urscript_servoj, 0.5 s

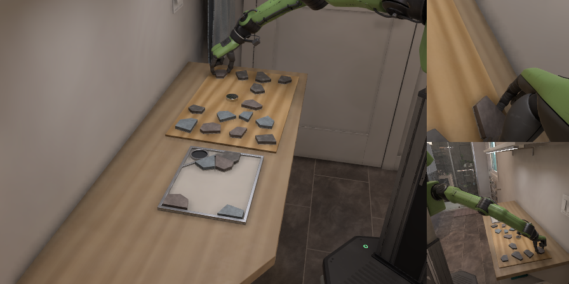R joints -53 79 37 30 90, 173 -806 24, -8 -19 -98, 92 -38 0, 27, tips 15 17 124, 16 75 125, 6 44 68, -10 40 60. Torso joints 725. Base. Camera 1243 466 732, -54 -66 -53, -78 63 1
servoj([-0.9244, 1.3745, 0.6481, 0.5199, 1.5662])
rq_move(183)
set_thumb([0.015, 0.017, 0.124])
set_index([0.016, 0.075, 0.125])
set_middle([0.006, 0.044, 0.068])
set_ring([-0.010, 0.040, 0.060])
set_torso([0.725])
set_base([0.000, 0.000, 0.0000])

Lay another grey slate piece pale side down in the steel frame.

servoj([-0.9221, 1.3716, 0.6513, 0.5155, 1.5623])
rq_move(223)
set_thumb([0.016, 0.035, 0.121])
set_index([0.017, 0.058, 0.122])
set_middle([0.006, 0.044, 0.064])
set_ring([-0.010, 0.042, 0.056])
set_torso([0.748])
set_base([0.000, 0.000, 0.0001])
